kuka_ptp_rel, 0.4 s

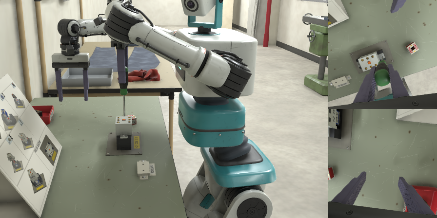R joints 107 39 -100 86 -77 91 -41, 514 -214 128, 0 0 -100, 100 -3 0, 82. L joints 116 -7 -83 82 115 -97 -101, 326 -114 222, -1 0 -100, -23 -97 0, 29. Torso joints 320. Base. Camera 332 1204 538, -11 -94 -31, -99 11 1

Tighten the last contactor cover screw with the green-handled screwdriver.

L: PTP_REL {A1 4.80, A2 0.47, A3 -4.95, A4 0.03, A5 5.34, A6 4.53, A7 42.60}
L: GRIP(18.9)
